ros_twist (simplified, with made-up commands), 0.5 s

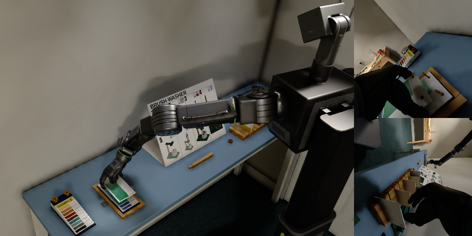R 505 -378 118, 68 19 -71, -26 97 0, 20, tips 13 23 105, 20 55 105, 6 55 106, -8 34 55, -18 32 50. L 382 615 55, -3 -2 -100, 23 -97 1, 73, tips 13 5 104, 20 -82 104, 5 -79 105, -8 -35 48, -18 -35 44. Base. Camera -639 964 1157, 69 -43 -58, -48 -88 8

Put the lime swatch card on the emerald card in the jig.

right_twist: {linear: {x: 0.000, y: 0.000, z: -0.026}, angular: {x: 0.00, y: 0.00, z: 0.00}}
right_gripper: {position: 0.020}
right_thumb: {thumb_x: 0.000, thumb_y: 0.000, thumb_z: 0.000}
right_index: {index_x: 0.000, index_y: 0.000, index_z: 0.000}
right_middle: {middle_x: 0.000, middle_y: 0.000, middle_z: 0.000}
right_ring: {ring_x: 0.000, ring_y: 0.000, ring_z: 0.000}
right_little: {little_x: 0.000, little_y: 0.000, little_z: 0.000}
left_twist: {linear: {x: 0.020, y: 0.004, z: -0.002}, angular: {x: -0.01, y: 0.04, z: 0.02}}
left_gripper: {position: 0.058}
left_thumb: {thumb_x: 0.000, thumb_y: 0.000, thumb_z: 0.000}
left_index: {index_x: 0.000, index_y: 0.000, index_z: 0.000}
left_middle: {middle_x: 0.000, middle_y: 0.000, middle_z: 0.000}
left_ring: {ring_x: 0.000, ring_y: 0.000, ring_z: 0.000}
left_little: {little_x: 0.000, little_y: 0.000, little_z: 0.000}
cmd_vel: {linear: {x: 0.000, y: 0.000}, angular: {z: 0.000}}
